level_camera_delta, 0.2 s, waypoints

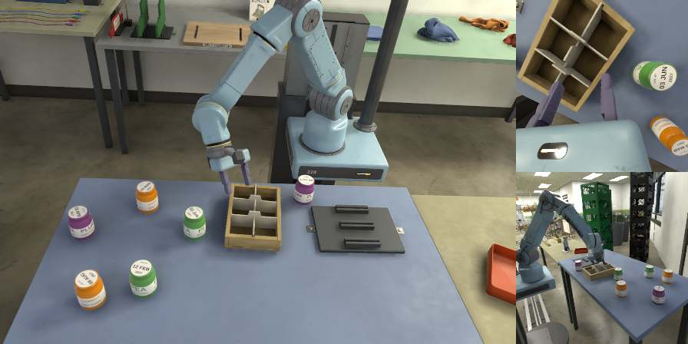R -23 692 788, 29 85 -45, -71 -13 -69, 59. Camera 803, 5 63 78, 100 -7 0

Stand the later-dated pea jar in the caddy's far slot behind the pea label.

R489498496496519499500
